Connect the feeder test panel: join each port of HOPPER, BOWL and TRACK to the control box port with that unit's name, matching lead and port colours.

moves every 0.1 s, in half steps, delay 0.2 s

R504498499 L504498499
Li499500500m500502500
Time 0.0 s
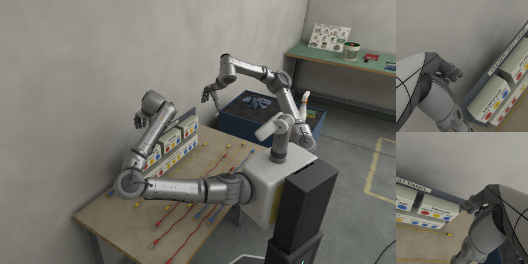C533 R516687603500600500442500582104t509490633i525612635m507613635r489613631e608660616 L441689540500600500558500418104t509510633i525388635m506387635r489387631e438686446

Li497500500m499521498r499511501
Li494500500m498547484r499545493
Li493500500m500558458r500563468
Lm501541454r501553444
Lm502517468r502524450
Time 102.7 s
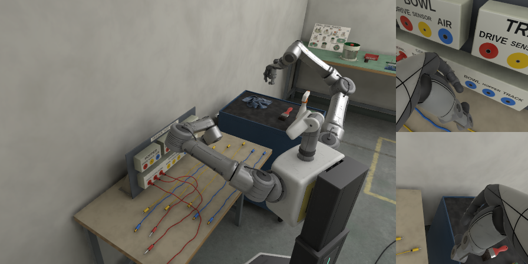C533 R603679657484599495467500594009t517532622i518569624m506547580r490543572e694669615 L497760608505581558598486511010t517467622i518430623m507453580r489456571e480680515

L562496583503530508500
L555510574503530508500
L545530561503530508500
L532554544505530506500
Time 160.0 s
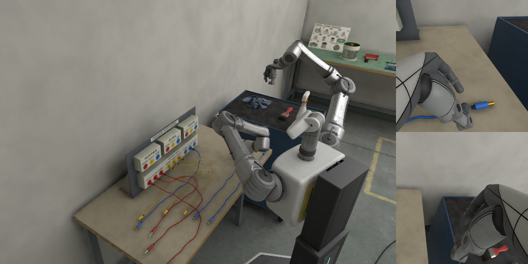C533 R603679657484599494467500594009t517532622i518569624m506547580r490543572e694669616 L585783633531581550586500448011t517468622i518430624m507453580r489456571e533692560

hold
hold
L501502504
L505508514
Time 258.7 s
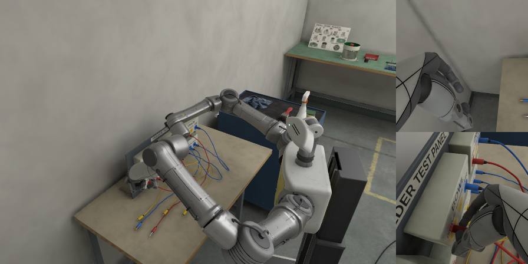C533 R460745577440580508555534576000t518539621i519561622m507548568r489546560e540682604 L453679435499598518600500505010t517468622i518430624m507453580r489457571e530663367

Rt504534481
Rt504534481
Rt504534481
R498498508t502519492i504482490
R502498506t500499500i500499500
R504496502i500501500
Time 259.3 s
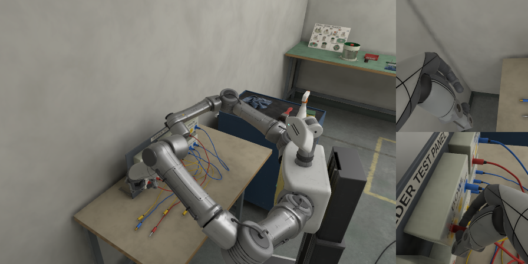C533 R460745577440580508555534576000t518539621i519561622m507548568r489546560e540682605 L452679435499598518600500505010t517468622i518430624m507453580r489457571e530663367

R506492500
R510484496500498500500t500500499i500501500
R518474493500494500500
R524470489502488498500t500496500i500504500
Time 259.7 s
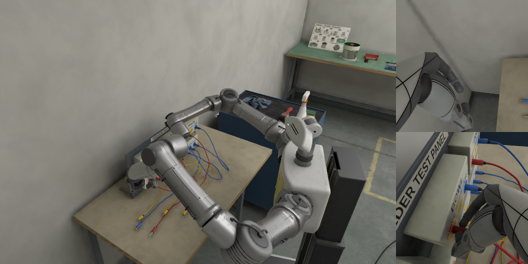C533 R461744578440580508555534576003t517536622i519562623m507548568r489546560e541681605 L452679436499598518600500505010t517468622i518430624m507453580r489457571e530663367

R524470487504478498500t499497501i499505500m500499502r500499502
R525480483506470498500i499505500m500499506r500499506
R525496479506466498500t499498501m500500506r500499507
R523512469506464498500m499500507r500499506
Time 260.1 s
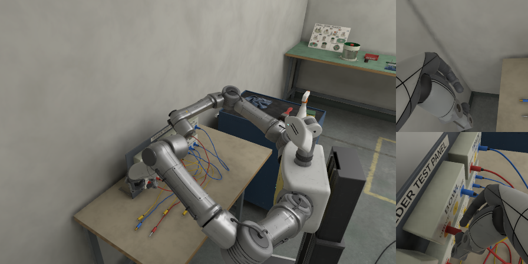C533 R464738575440580504548532582006t517534621i519566623m507548568r489546560e544677607 L452679436499598518600500505010t517468622i518430624m507453580r489457571e530663366

R521528461508464500500m499500506r500499505
R521540455508464500500i500501501m500500502r500499504
R523546451506464500500m500500502
R523546451506464500500m500500502
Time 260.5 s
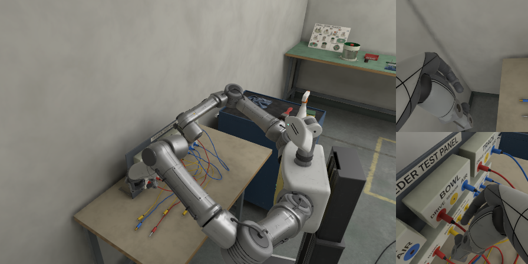C533 R469741568441580493525527593009t517533622i518569623m507547577r489544569e546676609 L452679436499598518600500505010t517468622i518430624m507453580r489457571e530663366

R523546453508464502500
R523546453508464502500m500500502
R523546451506464500500m500500501
R521546451506464500500
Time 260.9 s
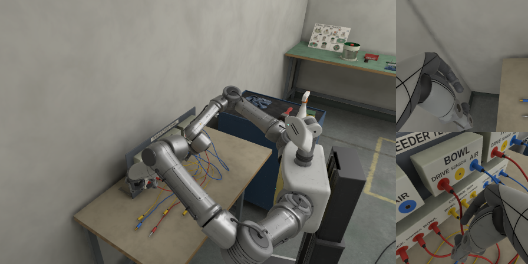C533 R473751557444581482499521598010t517532622i518570624m507547579r489544571e544680609 L452679436499598518600500505010t517468622i518430624m507453580r489457571e530663366

R521546451506464502500e484516490
R523546451506464504500
R523544453506464506500
R521544453506462506500
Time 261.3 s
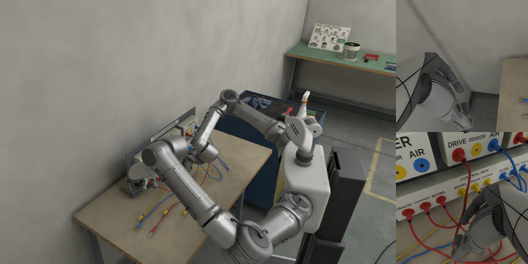C533 R478761545450582472473516595010t517532622i518570624m507547580r489544571e541684606 L452679436499598518600500505010t517468622i518430624m507453580r489457571e530663366

R521544451504462506500
R521546451504464504500
R521546453506464504500
R519538455506464506500
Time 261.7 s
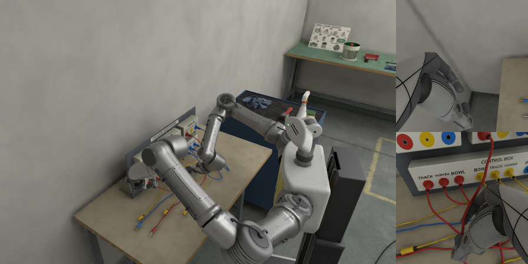C533 R482771534455581462447510584010t517532622i518570624m507547580r489544571e538689604 L452679436499598518600500505010t517468622i518430624m507453580r489457571e530663367

R521532457504464506500
R519524461504466506500e492512496
R517518466502466506500e496508496
R513512474502472506500e498506498
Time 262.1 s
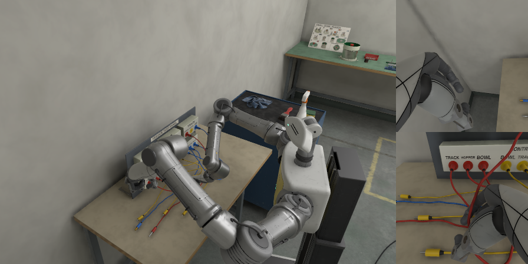C533 R486780524464581455427505568010t517532622i518570624m507547580r489544571e534695601 L452679436499598518600500505010t517468622i518430624m507453580r489457571e530663367

R508506484502480504500
R506502490500488502500
hold
hold
